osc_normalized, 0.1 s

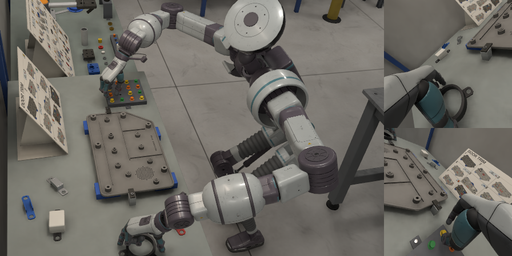R 696 -219 63, 0 0 -100, 89 46 0, 14, tips 21 34 153, 23 81 154, 8 55 93. L 724 584 24, 0 1 -100, -92 39 0, 84, tips 21 13 152, 22 -128 153, 8 -55 93. Base. Camera 952 1518 1348, -27 -72 -64, -96 28 10

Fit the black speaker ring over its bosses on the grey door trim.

[0.000, 0.000, 0.000, 0.000, 0.000, 0.000, 0.76, 0.000, 0.000, 0.000, 0.000, 0.000, 0.000, 0.000, 0.000, 0.000, 0.000, 0.000, 0.000, 0.000, 0.000, 0.000, -0.26, 0.001, -0.054, 0.006, -0.006, 0.069, 0.013, 0.000, 0.000, 0.000, 0.000, 0.000, 0.000]
